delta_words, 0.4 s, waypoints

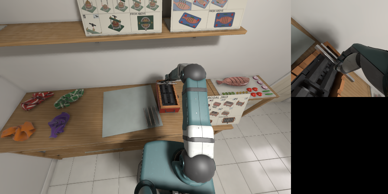R 210 781 708, 7 100 0, -4 0 100, 4, tips 15 37 125, 21 56 125, 5 56 126. Base. Head 7 55. Camera 953, 0 82 57, 100 0 0

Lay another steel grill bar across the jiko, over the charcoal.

R down 26 tipnear 2 ccw 2 tipright 1 close 4t501513496i499492497m500494497 B500500500
